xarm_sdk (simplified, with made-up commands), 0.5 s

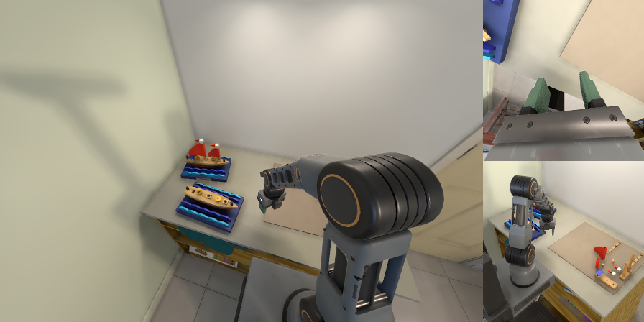R 377 171 938, 0 1 -100, 66 -75 -1, 53. Base. Camera 18 189 1556, 67 19 -71, 27 -96 0
arm.set_servo_cartesian([377.3, 171.0, 938.3, -179.6, -0.4, 41.2])
arm.set_gripper_position(476)
base.move(0.0, 0.0, 0.0)

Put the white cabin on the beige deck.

arm.set_servo_cartesian([387.4, 46.7, 929.3, -180.2, 0.1, 0.1])
base.move(-0.1, 0.0, 0.0)
